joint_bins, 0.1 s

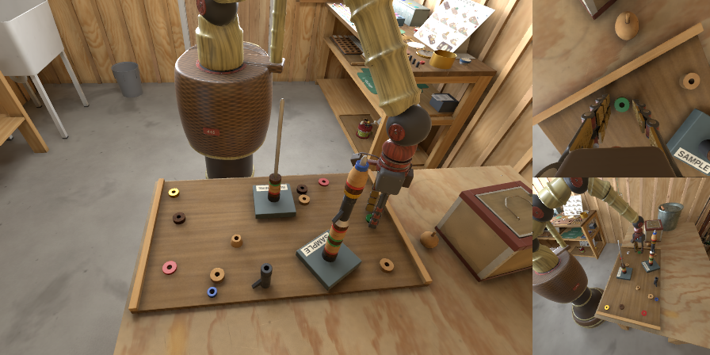R joints -50 54 7 78 3 38 -33, 488 557 37, 0 6 -100, 99 -17 -1, 46. Torso joints 266. Camera 1018 332 622, -72 -10 -69, -18 98 4

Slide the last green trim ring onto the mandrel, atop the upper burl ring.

128 129 128 128 128 128 128 52 128
